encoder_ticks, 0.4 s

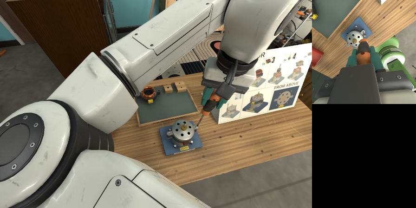R joints -55 82 80 118 -88 -103 -33, 697 -18 270, -2 0 -100, -48 -88 1, 31. Torso joints 490. Base. Head -12 56. Camera 512 181 579, 55 -11 -83, -20 -98 0
1427,2978,2960,3386,1047,876,1668,31,490,0,0,2048,1915,2682

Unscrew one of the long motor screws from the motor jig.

1427,2987,2964,3388,1053,881,2284,0,489,0,0,2048,1916,2682
